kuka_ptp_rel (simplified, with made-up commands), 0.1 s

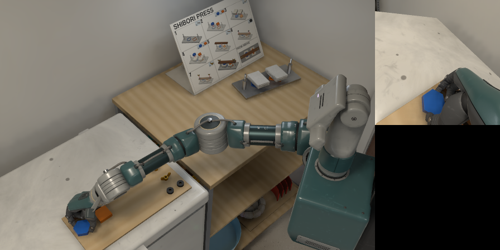R joints 81 -6 -92 50 55 -56 67, 691 201 24, 0 18 -98, 100 6 1, 27, tips 15 17 124, 16 74 125, 6 44 68, -10 40 60, -21 40 55. Torso joints 650. Base. Camera 117 753 1179, 27 -66 -70, -92 -38 0

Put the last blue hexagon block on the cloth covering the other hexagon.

PTP_REL {A1 0.10, A2 -0.01, A3 0.05, A4 0.03, A5 -0.01, A6 -0.22, A7 0.22}
GRIP(12.4)
SET_middle({middle_x 0.0, middle_y 0.0, middle_z -1.4})
SET_ring({ring_x 0.1, ring_y 0.4, ring_z -1.3})
SET_little({little_x -0.1, little_y 0.6, little_z -1.0})
